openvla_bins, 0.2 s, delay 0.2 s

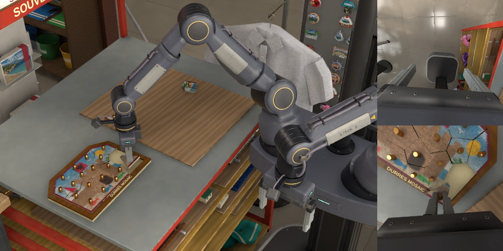R -189 98 1814, 1 77 63, -17 -62 77, 10. L 231 214 1383, 2 77 63, -78 -38 49, 110. Base. Camera 1281, -1 -77 -63

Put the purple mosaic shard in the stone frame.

128 131 131 128 128 128 1 128 128 128 128 128 128 255 128 128 128
